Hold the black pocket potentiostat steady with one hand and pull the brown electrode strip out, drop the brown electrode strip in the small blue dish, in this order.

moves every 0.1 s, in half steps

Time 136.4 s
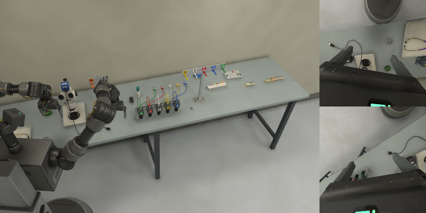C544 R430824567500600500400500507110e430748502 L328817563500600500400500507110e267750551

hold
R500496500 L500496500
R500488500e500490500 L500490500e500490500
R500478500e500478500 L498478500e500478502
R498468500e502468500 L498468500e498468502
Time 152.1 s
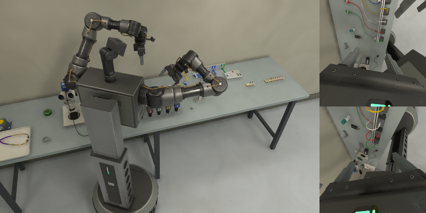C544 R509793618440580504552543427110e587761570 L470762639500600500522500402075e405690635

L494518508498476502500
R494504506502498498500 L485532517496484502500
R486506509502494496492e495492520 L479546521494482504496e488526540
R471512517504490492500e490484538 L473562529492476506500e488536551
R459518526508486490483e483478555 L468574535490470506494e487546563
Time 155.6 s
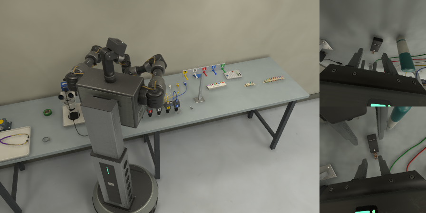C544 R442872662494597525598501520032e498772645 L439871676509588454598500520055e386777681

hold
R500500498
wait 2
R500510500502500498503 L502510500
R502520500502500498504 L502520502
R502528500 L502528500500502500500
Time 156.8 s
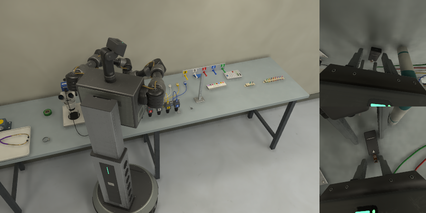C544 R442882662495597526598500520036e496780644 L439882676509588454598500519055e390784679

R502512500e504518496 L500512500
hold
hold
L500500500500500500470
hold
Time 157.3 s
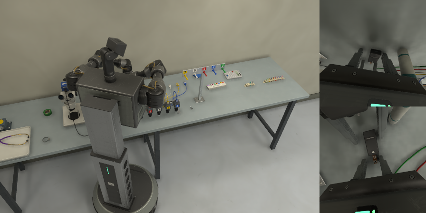C544 R442883662495596526598500520036e497782644 L439883677509588454598500519048e391785678

hold
hold
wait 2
L500498498500500500493
L500498498500500500504
hold
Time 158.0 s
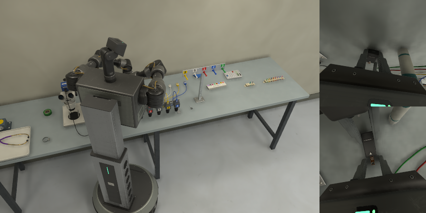C544 R442883662495596526598500520036e497782644 L439883676509588454598500519029e390785678

L500500500
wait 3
R498500496498502500482
R498500494498504500472
hold
R500500498500502500500
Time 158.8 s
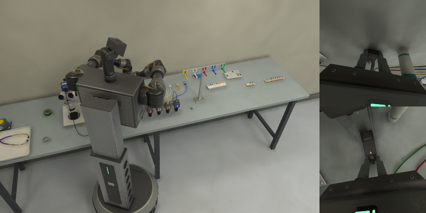C544 R442883661496597525598500518013e497783644 L439883676509588454598500519029e391785678

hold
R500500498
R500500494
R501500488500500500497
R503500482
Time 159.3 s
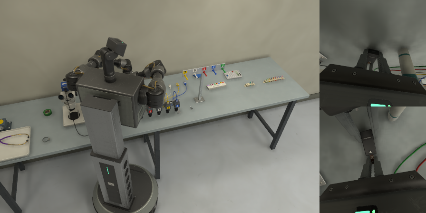C544 R442883660496597525598500518009e497783644 L439883676509588454598500519029e391785678

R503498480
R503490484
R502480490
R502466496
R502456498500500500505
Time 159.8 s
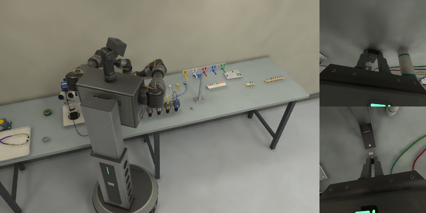C544 R443879657496597525598500518010e498780644 L439883676509588454598500519029e391785678

R500462500
R500476500
R500488500
hold
hold
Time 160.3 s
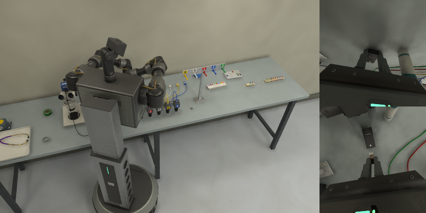C544 R443873657496597525598500518009e499776645 L439883676509588454598500519029e391785678

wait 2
R500494500 L500500500500500500517
R502484500
R504470500
R504458498 L500498500
R506444498 L500490500
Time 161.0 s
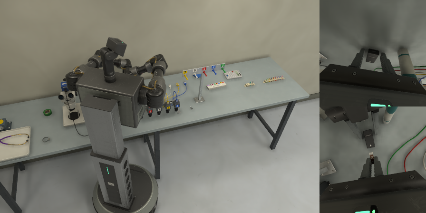C544 R443868657495597525598500518009e500771645 L439883676509588454598500519046e391785678

R508428500 L498478500
R510418500 L496460500
R510414498e512428497 L496442498
R508414498e512424493 L496428498
R508412498e511416488 L496418498498500500503e475440511
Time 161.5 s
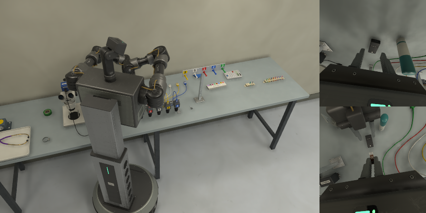C544 R446846657495597526598500518009e503754644 L439871676509588454598500520046e386776681

R512414499e517420485 L496408498498500500500
R516416499e521424481 L498398500500500500503
R524418497e527418473 L498394498
R536422496e536414466 L498394498
R550430496502494502500e556430462 L498392498
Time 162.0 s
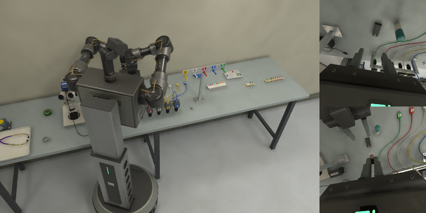C544 R451824656496597525598500518009e510732638 L438844676509589454598500520052e379758682

R562444495506490502500 L498394498498500500504
R574460495508486502500 L498394498e491424488
R580472496508484502500 L498396496e493414482
R584482496508484502500 L494394496e491418480
R584490494508486502500 L488396493500502500504e487414473
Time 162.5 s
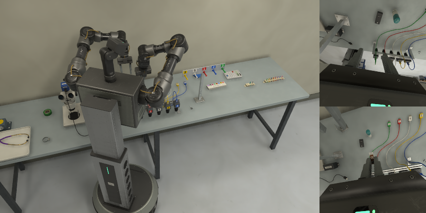C544 R471813655489594531595501530009e534725627 L437816676509588454598500520056e375737678

R580494494508486502500 L480398489502502500500e481416469
R574496493508488502500 L475398487508500502500
R562496493506490502500 L469404487516500505500e466416458
R548496496504492500500 L463410484522502505500e464408448
R532498497504494500500 L461424484524502505500
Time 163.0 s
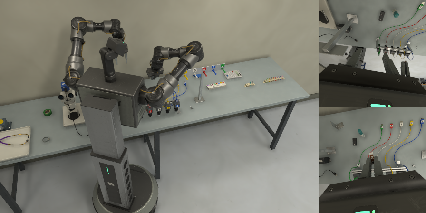C544 R489812653484592535591501540009e556730614 L430789672507593464598500519060e367714668

R518500499 L463442486520502505500
R508500500 L472462491514502503500
R502500502 L482478495508502502500
hold
L498498500500500500500
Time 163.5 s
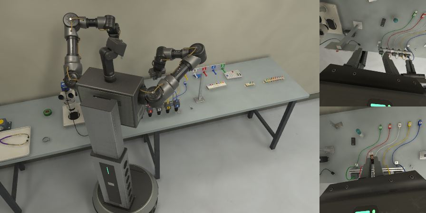C544 R492812653483592536591500541009e559731611 L423780670504597476598500517060e361705661

hold
hold
hold
B494500494
B484500483
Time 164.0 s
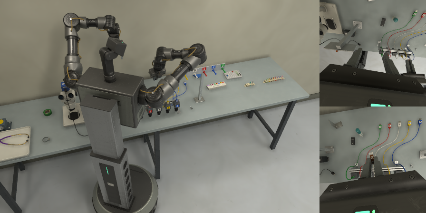C544 R492812653484592536591500541009e559731610 L424780670505597475599500517060e361705661

B473501470
R501496488 L503494488502500500500 B462501459
R503494486 B453502451
B446503443
B440504435
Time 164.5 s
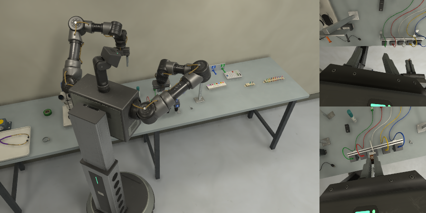C544 R500812619490592538597500525009e559731567 L436780648500597475600500501060e372705650

L498500498 B436504433
B435504432
B435504432
R498500500 B436504433
B442503440
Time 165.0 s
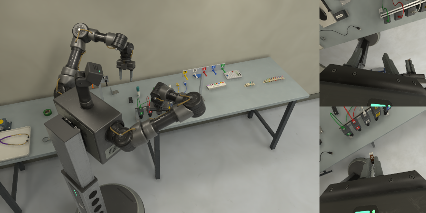C544 R500812561501592540600500497009e544731500 L446779606493597476596500472060e385705628

B448503445
B456502453
B466502465
R502502508 L502504508 B475501475
B487501487
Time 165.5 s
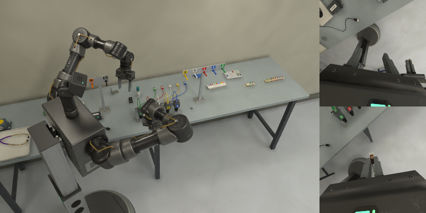C544 R493812533507592540599500483009e526731461 L446779585490597478591500459060e390705614

R502502508 L502502508 B498501495
B507501492
B516500484
B524500474
R506502496 B530500466
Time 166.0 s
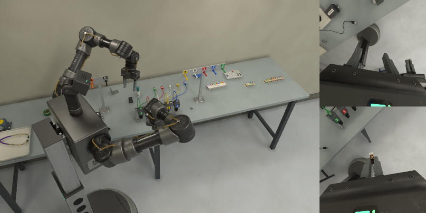C544 R501812532509592539598500478009e529731459 L456780587489597478589499455060e399705617

B537499459
L504500498 B544498452
B551498447
B555497444
R506502500 B559497439
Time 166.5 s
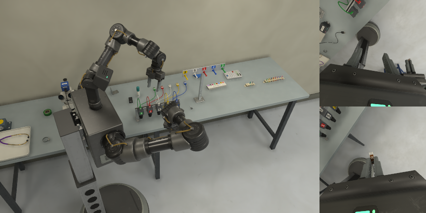C544 R529812524516592536592500460009e542731448 L496780586485597480579500439060e442705626

B564496435
B568495432
R502502496 B569495430
B569495432
B571495431
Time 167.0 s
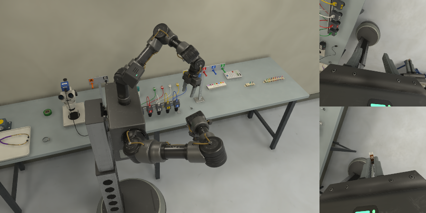C544 R566812504524592531578500438009e558731428 L549780573480597485561500421060e506705625

B571495431
B569495433
L500500496 B566495436
B562496440
B559496444
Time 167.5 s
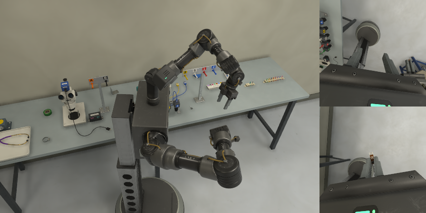C544 R594812480531592525562500422009e569731404 L593780550477597490541500409060e569705609

B554497449
B549497454
R498498502 B542497460
L496498502 B536498465
B528498475
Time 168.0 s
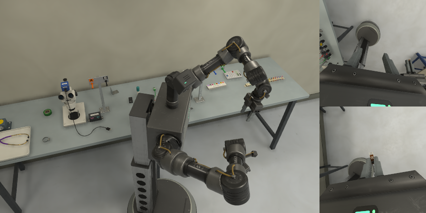C544 R611812456535592519547500412009e573731387 L624780525476597494523500403060e609705588

L494498504 B521499481
R496498504 B513499489
R498498506 L496498506 B506499495
B503499499
L496498504 B504499505
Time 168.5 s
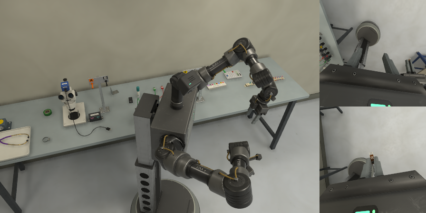C544 R615812453536592518545500410009e575731384 L629780522476597494521500402060e618705583

B508499511
B512499519
B516499526
B519500534
R502500502500498500500 L502500504 B523500540
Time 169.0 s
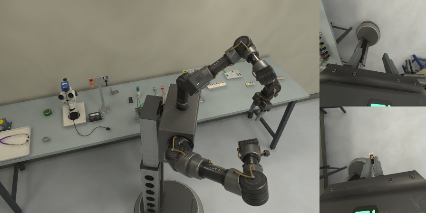C544 R627812459534592521552500414009e591731387 L636780529476597493529500404060e620705589

B526500546
R502500502 B529501552
B533501560
B536502564
L504502504 B539502568
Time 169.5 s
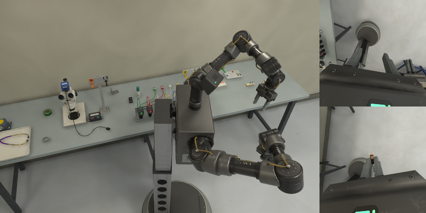C544 R653812478529592527567500426009e628731399 L648780549478597488546500411060e621705604

B542503572
B543504574
B545504576
R498498504 B547504577
L498500502 B550505581
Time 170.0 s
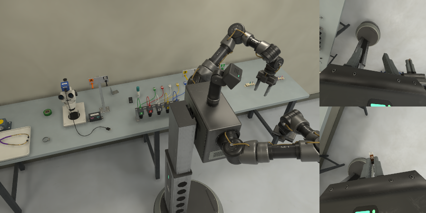C544 R681812514521592534585500447009e678731431 L657780581482597483568500427060e617705626

B552505583
L500502504500498500500 B553505583
B553505582
L496498500 B555506585
B556506585
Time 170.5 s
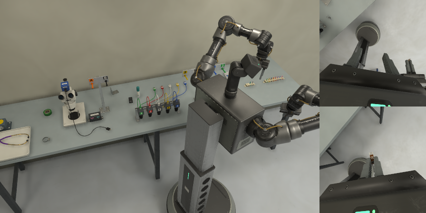C544 R701812566509592539597500477009e724731484 L657780621489597478589500454060e605706651

B555506583
B554506581
B555506581
B555505580
B553505579
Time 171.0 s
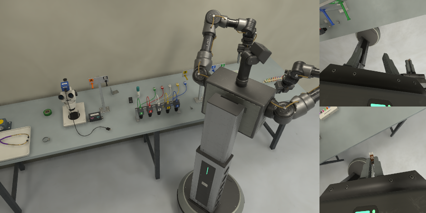C544 R704812621496592540600500509009e752731552 L645780659496597476599500484060e586705671

B552505579
B551505577
B551505576
B548505572
B546504568
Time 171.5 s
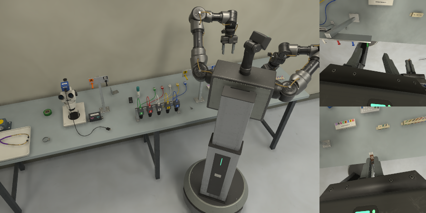C544 R691812671484592537592500538009e757731620 L623780690504597475599500514060e562705683

B544504563
R500498496 B542504561
B539503557
L498500500 B536503549
B534502546
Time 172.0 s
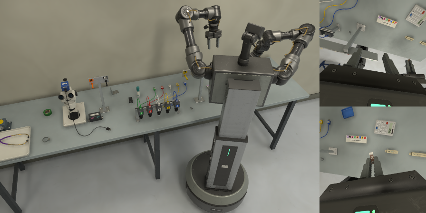C544 R672812703477592532582500558009e746731673 L602780707509597477593500536060e542706687

B531502542
B527502536
B524501531
R502498496 L502498496 B521501525
L502498498500502500500 B517501521
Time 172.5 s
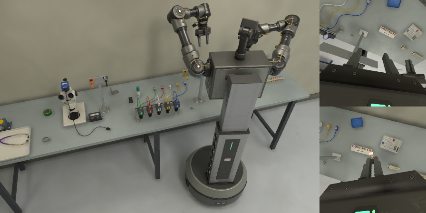C544 R653812725472592528571500570009e732731706 L583780717513597479586500551060e528705687

B513501517
L504498498 B510501513
B507501509
B503501505
R502500498 L500500498
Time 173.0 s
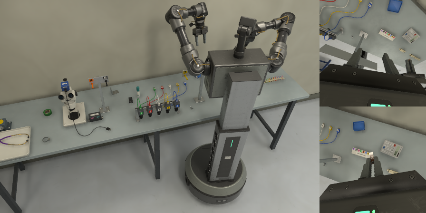C544 R649812730471592527569500573009e728731715 L580780719513597479585500553060e525705688

hold
hold
hold
hold
hold
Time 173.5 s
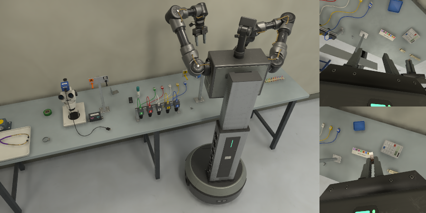C544 R649812729471592527568500573009e728731715 L579780719513597479585500553060e525705688

hold
hold
R494506502 B500500500
R484514507
R467526517500498500500
